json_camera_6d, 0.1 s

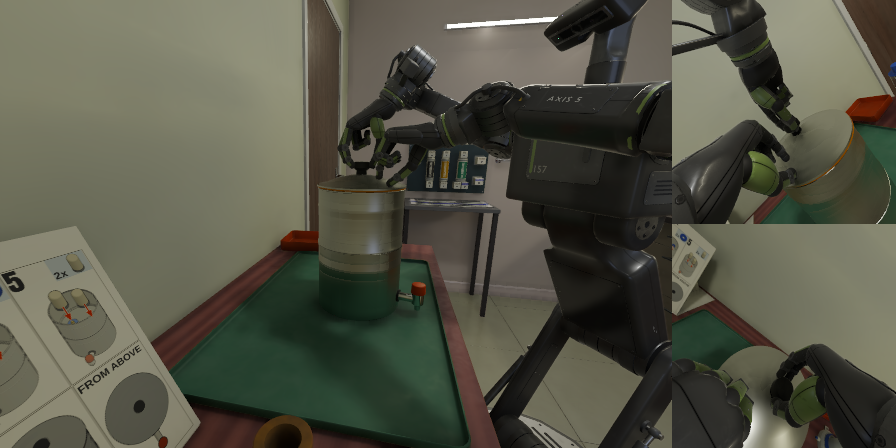R 59 -136 667, -1 97 22, -99 -5 16, 29, tips 15 26 124, 24 68 125, 6 71 125, -10 41 57, -22 42 52. L 102 -96 613, -43 77 47, 72 61 -35, 4, tips 16 -33 124, 16 -60 125, 6 -44 75, -10 -40 66, -22 -39 60. Base. Camera 359, 1 -97 -23
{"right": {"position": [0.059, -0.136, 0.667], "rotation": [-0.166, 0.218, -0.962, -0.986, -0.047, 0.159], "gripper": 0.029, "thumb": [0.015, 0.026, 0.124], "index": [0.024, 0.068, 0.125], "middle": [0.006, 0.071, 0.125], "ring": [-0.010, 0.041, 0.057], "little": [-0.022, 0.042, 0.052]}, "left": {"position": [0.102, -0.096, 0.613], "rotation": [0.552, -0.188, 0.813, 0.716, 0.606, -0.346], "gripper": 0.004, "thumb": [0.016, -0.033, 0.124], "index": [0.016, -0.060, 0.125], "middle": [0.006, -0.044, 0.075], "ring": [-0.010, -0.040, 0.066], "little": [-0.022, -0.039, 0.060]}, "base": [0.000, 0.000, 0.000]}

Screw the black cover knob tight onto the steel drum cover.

{"right": {"position": [0.060, -0.134, 0.668], "rotation": [-0.455, 0.202, -0.867, -0.891, -0.114, 0.440], "gripper": 0.014, "thumb": [0.017, 0.043, 0.119], "index": [0.023, 0.062, 0.124], "middle": [0.006, 0.059, 0.121], "ring": [-0.010, 0.042, 0.057], "little": [-0.021, 0.042, 0.051]}, "left": {"position": [0.102, -0.095, 0.614], "rotation": [0.552, -0.188, 0.812, 0.716, 0.606, -0.346], "gripper": 0.006, "thumb": [0.017, -0.031, 0.125], "index": [0.015, -0.061, 0.125], "middle": [0.006, -0.044, 0.074], "ring": [-0.010, -0.040, 0.066], "little": [-0.021, -0.039, 0.060]}, "base": [0.000, 0.000, 0.000]}
